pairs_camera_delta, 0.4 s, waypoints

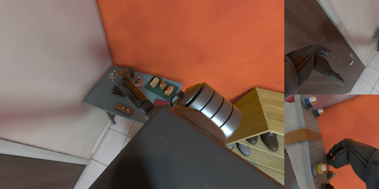R -71 -142 799, 48 18 86, -20 -93 31, 6, tips 11 29 104, 20 50 106, 4 46 104, -8 33 54, -18 33 49. L -521 144 -141, 0 59 81, 76 53 -38, 81, tips 13 10 103, 18 -89 104, 3 -89 105, -11 -90 102, -24 -88 86. Base. Head -50 54. Camera 1523, 0 -58 -81

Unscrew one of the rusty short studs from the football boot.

R: position x=+0 y=-1 z=+0 rotation rx=+0.1 ry=-4.7 rz=-6.6 grip=-6 thumb thumb_x=+8 thumb_y=+40 thumb_z=-27 index index_x=-5 index_y=-27 index_z=-15 middle middle_x=-1 middle_y=-17 middle_z=-10 ring ring_x=+0 ring_y=+0 ring_z=-3 little little_x=+1 little_y=+0 little_z=-3 | L: position x=+0 y=+0 z=+0 | base forward=+0 left=+0 turn_left=+0.0
